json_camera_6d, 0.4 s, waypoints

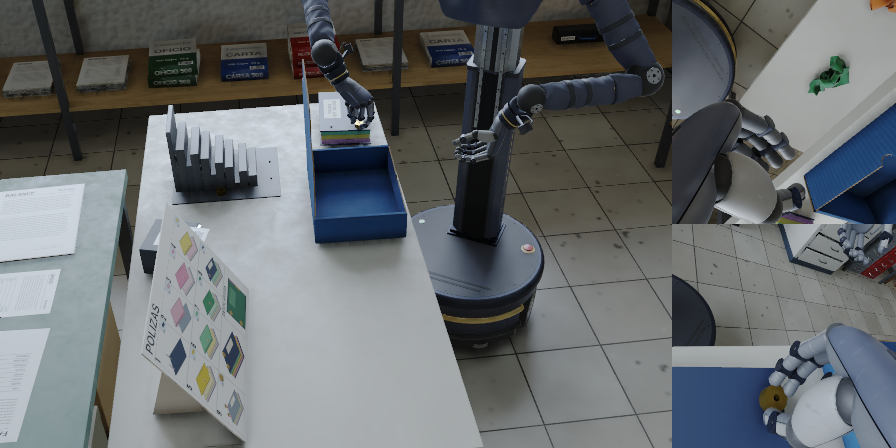R 67 -293 2264, 1 78 63, 86 31 -40, 18, tips 14 28 124, 23 62 125, 6 60 125, -10 40 62, -21 40 56. L 320 -196 2060, -97 12 21, -22 -78 -59, 24, tips 15 -28 124, 21 -66 125, 4 -66 125, -12 -67 122, -28 -69 109. Base. Camera 2046, -2 -78 -62
{"right": {"position": [0.067, -0.293, 2.264], "rotation": [0.505, -0.544, 0.671, 0.863, 0.313, -0.396], "gripper": 0.018, "thumb": [0.014, 0.028, 0.124], "index": [0.023, 0.062, 0.125], "middle": [0.006, 0.060, 0.125], "ring": [-0.010, 0.040, 0.062], "little": [-0.021, 0.040, 0.056]}, "left": {"position": [0.320, -0.196, 2.060], "rotation": [-0.089, 0.618, -0.781, -0.225, -0.776, -0.589], "gripper": 0.024, "thumb": [0.015, -0.028, 0.124], "index": [0.021, -0.066, 0.125], "middle": [0.004, -0.066, 0.125], "ring": [-0.012, -0.067, 0.122], "little": [-0.028, -0.069, 0.109]}, "base": [0.000, 0.000, 0.000]}

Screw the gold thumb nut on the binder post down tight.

{"right": {"position": [0.069, -0.293, 2.264], "rotation": [0.908, -0.269, 0.321, 0.419, 0.566, -0.710], "gripper": 0.003, "thumb": [0.016, 0.041, 0.120], "index": [0.022, 0.056, 0.123], "middle": [0.006, 0.052, 0.122], "ring": [-0.010, 0.041, 0.058], "little": [-0.021, 0.040, 0.053]}, "left": {"position": [0.319, -0.196, 2.060], "rotation": [-0.088, 0.618, -0.782, -0.225, -0.777, -0.588], "gripper": 0.024, "thumb": [0.015, -0.027, 0.124], "index": [0.021, -0.066, 0.125], "middle": [0.004, -0.066, 0.125], "ring": [-0.012, -0.067, 0.122], "little": [-0.028, -0.069, 0.109]}, "base": [0.000, 0.000, 0.000]}
